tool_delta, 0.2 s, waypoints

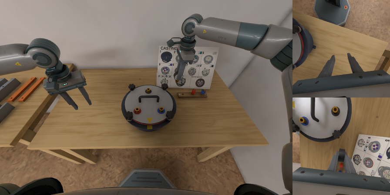R 191 400 511, 0 100 0, -2 0 100, 21. L -312 421 318, 0 100 0, -89 0 -46, 52. Base. Camera 603, 0 76 65, 100 0 0

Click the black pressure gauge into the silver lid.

R571479462500500500479 L500500500 B500500500
